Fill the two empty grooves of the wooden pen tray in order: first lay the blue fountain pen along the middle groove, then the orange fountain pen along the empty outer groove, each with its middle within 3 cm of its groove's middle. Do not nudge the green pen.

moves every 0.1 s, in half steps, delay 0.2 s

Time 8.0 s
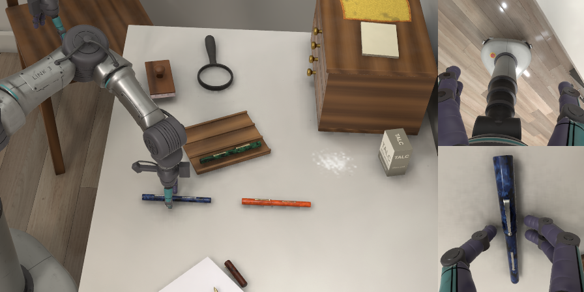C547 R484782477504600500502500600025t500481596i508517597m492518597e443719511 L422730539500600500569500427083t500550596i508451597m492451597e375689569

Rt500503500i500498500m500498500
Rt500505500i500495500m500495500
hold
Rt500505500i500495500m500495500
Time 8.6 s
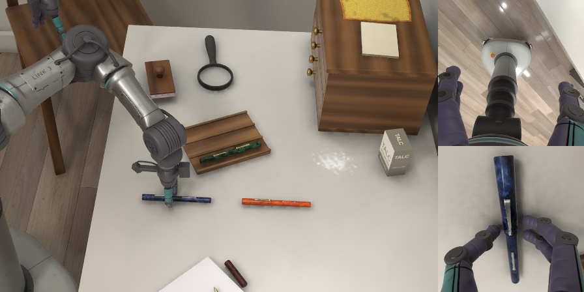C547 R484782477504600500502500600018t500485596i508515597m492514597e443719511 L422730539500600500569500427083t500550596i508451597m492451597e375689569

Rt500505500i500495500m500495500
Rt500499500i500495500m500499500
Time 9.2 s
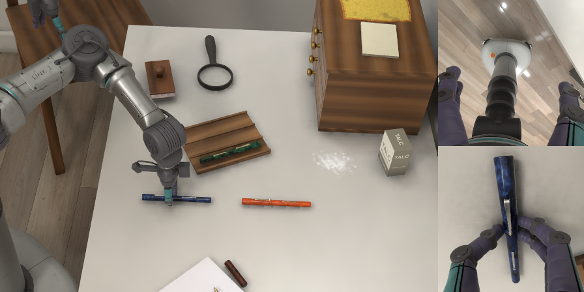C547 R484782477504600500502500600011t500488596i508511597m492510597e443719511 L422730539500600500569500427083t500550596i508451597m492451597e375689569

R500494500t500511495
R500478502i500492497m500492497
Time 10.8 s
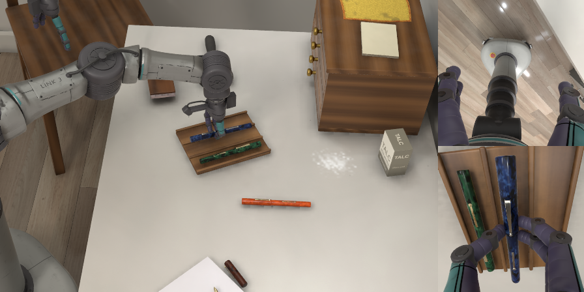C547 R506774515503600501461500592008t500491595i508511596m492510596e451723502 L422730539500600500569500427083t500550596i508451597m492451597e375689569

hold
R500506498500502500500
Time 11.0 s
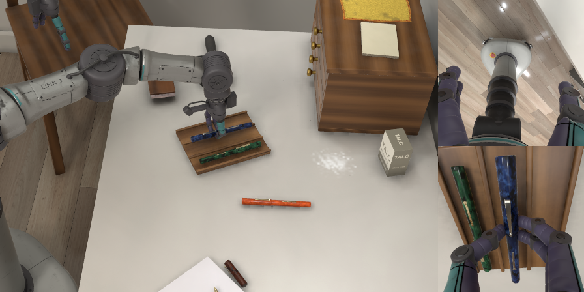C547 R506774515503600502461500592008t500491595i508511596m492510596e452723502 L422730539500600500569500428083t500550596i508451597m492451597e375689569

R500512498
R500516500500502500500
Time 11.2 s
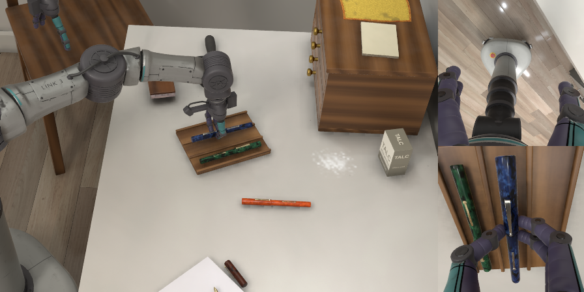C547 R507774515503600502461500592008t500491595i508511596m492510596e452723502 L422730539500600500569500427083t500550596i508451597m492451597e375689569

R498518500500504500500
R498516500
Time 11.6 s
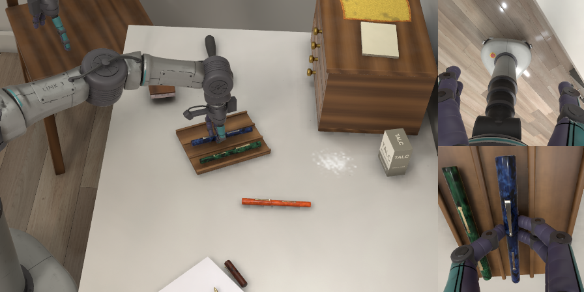C547 R507778515503600501463500593008t500491595i508511596m492510596e452725501 L422730539500600500569500427083t500550596i508451597m492451597e375689569

hold
hold
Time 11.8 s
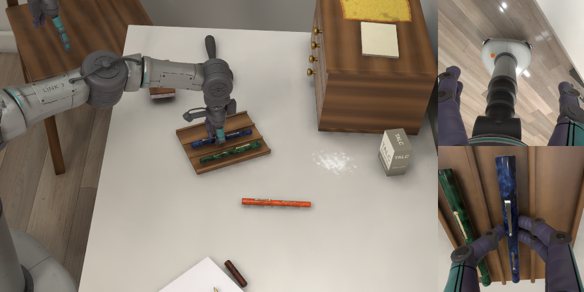C547 R506779515503600501463500593008t500491595i508511596m492510596e452726501 L422730539500600500569500427083t500550596i508451597m492451597e375689569

R502500500t500508497i500494498m500494498
Rt500503499i500498499m500498499
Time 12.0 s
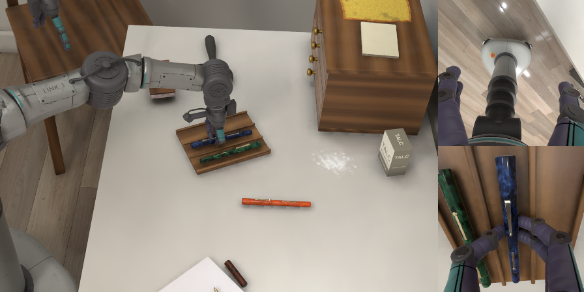C547 R506779515503600501463500593008t500491595i508511596m492510596e452726501 L422730539500600500569500427083t500550596i508451597m492451597e375689569

Rt500499500i500501500m500501500
hold
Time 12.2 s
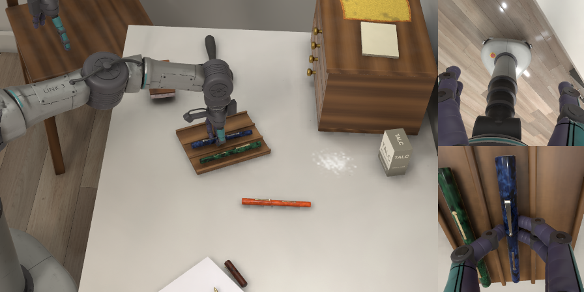C547 R507779515503600501463500593009t500490596i508511596m492510596e452726500 L422730539500600500569500427083t500550596i508451597m492451597e375689569

R500498500t500499500i500501500m500501500
R500496500i500501500m500501500
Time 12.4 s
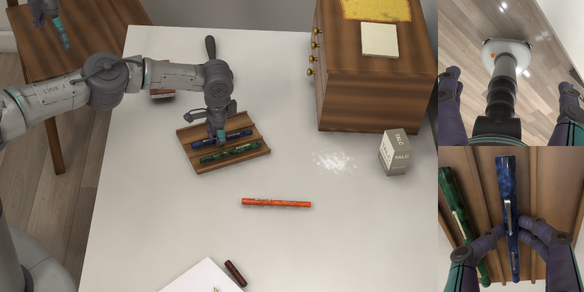C547 R507779515503600501463500593011t500489596i508512596m492511597e453726500 L422730539500600500569500427083t500550596i508451597m492451597e375689569

R500492500t500499500
R500488500
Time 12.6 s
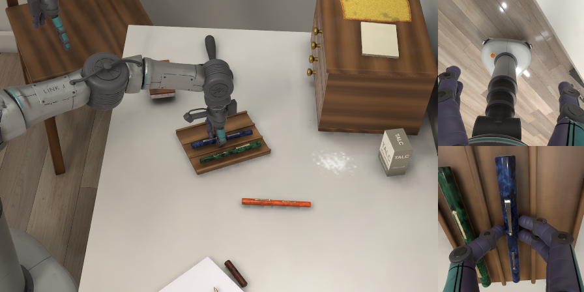C547 R507779515503600501463500593012t500488596i508512596m492511597e453726500 L422730539500600500569500427083t500550596i508451597m492451597e375689569

R500482500t500499500m500501500
R500478500t500499500
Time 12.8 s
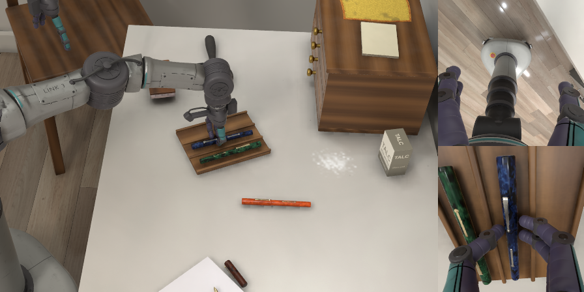C547 R507778515503600501463500593013t500488596i508513596m492512597e453726500 L422730539500600500569500427083t500550596i508451597m492451597e375689569

R498476500t500499500m500501500
R498478500t500499500
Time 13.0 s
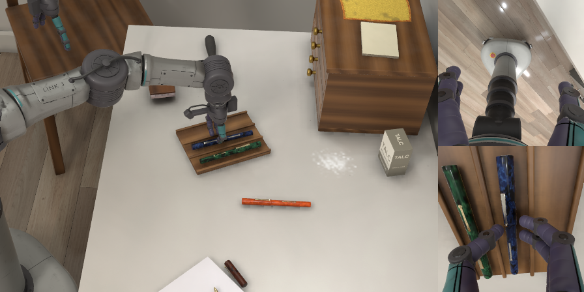C547 R507776515503600501463500593014t500487596i508513597m492512597e452724501 L422730539500600500569500427083t500550596i508451597m492451597e375689569

R500488500t500499500
hold
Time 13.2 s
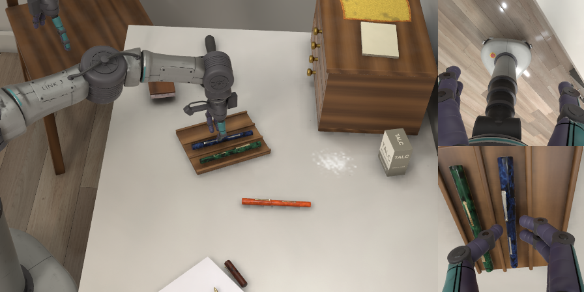C547 R507774515503600501463500593014t500487596i508513597m492513597e452723501 L422730539500600500569500427083t500550596i508451597m492451597e375689569

hold
hold
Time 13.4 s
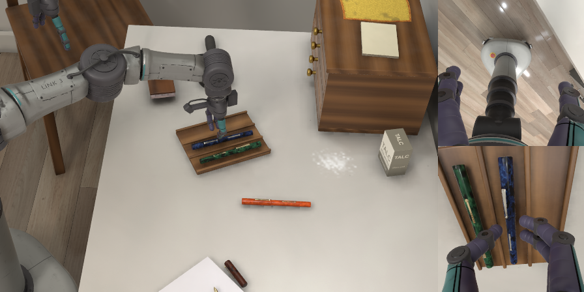C547 R507773515503600501463500593015t500486596i508513597m492513597e452723501 L422730539500600500569500427083t500550596i508451597m492451597e375689569

Rt500498501i500502501m500502501
Rt500489503i500511503m500511503
Rt500477503i500523503m500523503
Rt500471501i500528501m500531500
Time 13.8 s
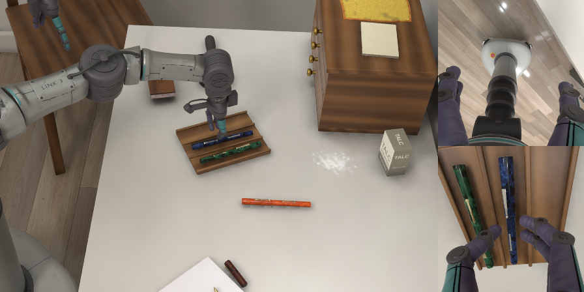C547 R507773515503600501463500593017t500485597i508514597m492514597e452723501 L422730539500600500569500427083t500550596i508451597m492451597e375689569

Rt500475497i500527497m500527497
Rt500484496
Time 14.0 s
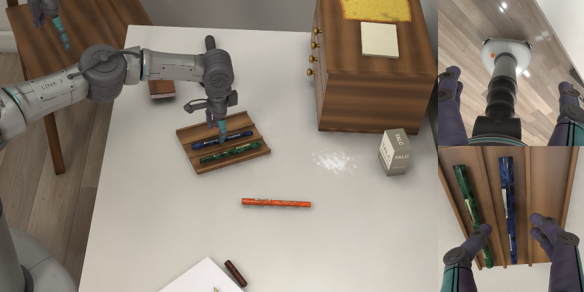C547 R507773515503600501463500593045t500471600i508527600m492527600e452723501 L422730539500600500569500427083t500550596i508451597m492451597e375689569

Rt500492497
hold
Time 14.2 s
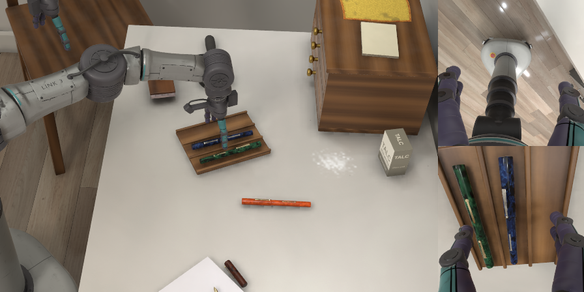C547 R507773515503600501463500593077t500456598i508544599m492545598e452723501 L422730539500600500569500427083t500550596i508451597m492451597e375689569

hold
R505486490500504498500t500503500i500496500m500497500
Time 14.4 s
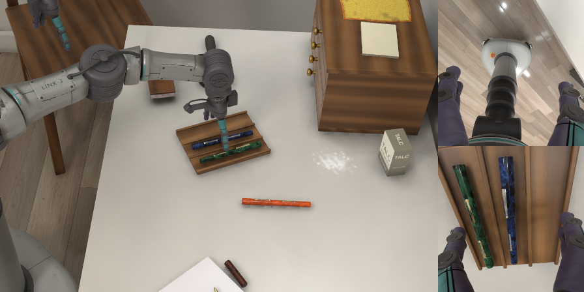C547 R507773515503600501463500593083t500451596i508549597m492549597e452723501 L422730539500600500569500427083t500550596i508451597m492451597e375689569

R514476475500510494500t500507500i500493500m500493500
R528478454501516488500t500510497i500490497m500490497
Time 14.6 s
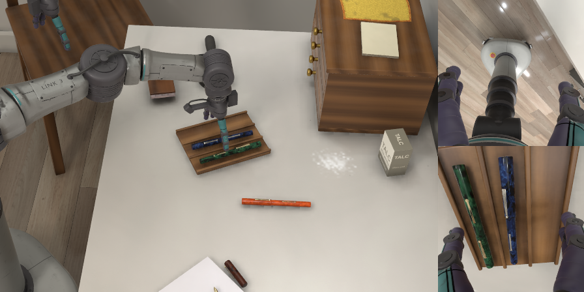C547 R507772515503600501464500593083t500451596i508549597m492549597e452723501 L422730539500600500569500427083t500550596i508451597m492451597e375689569

R543486432501520482500t500511493i500490493m500489493
R550496420500522478500t500509492i500489491m500489491
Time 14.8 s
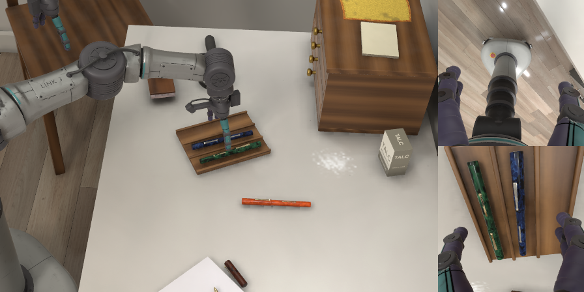C547 R509770511506600501468501595077t500455596i508544597m492544597e452721501 L422730539500600500569500427083t500550596i508451597m492451597e375689569

R551506416502522476500t500508491i500490491m500490491
R551514416502522476500t500509493i500490493m500491493
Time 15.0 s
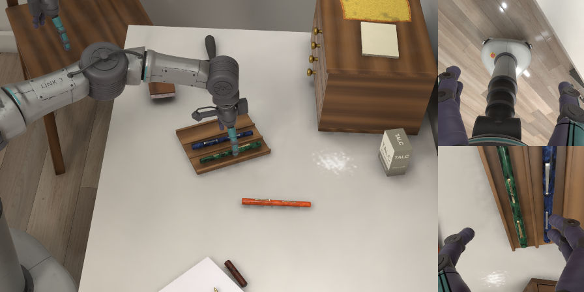C547 R515769503514599501476503597062t500463592i508536593m492536593e453720500 L422730539500600500569500427083t500550596i508451597m492451597e375689569

R549520416504520476500t500510496i500490496m500490496
R548526422504520478500t500509498i500490498m500490498
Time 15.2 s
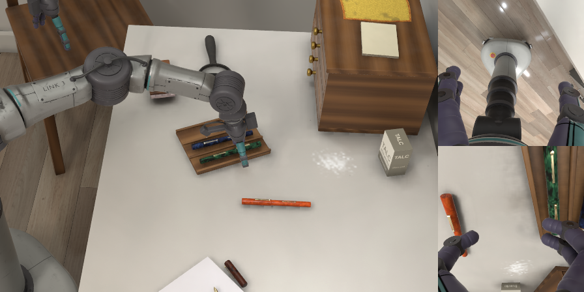C547 R521770494523597500485503599050t500468587i508529587m492529588e455720497 L422730539500600500569500427083t500550596i508451597m492451597e375689569

R543530430504518480500t500509499i500495499m500495499
R528532452505514486500i500495500m500495500
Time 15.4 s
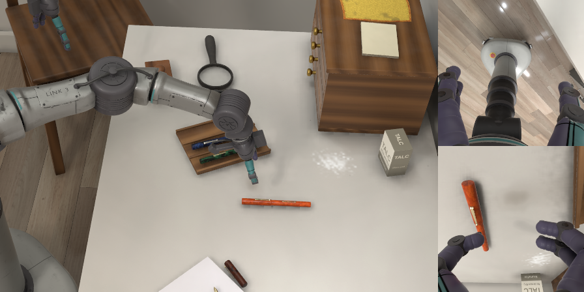C547 R527772485532595500493503600039t500474584i508524585m492524585e458722492 L422730539500600500569500427083t500550596i508451597m492451597e375689569

R516530473503508492500t500502500i500500499m500500499
R507518489t500496500i500499500m500499500
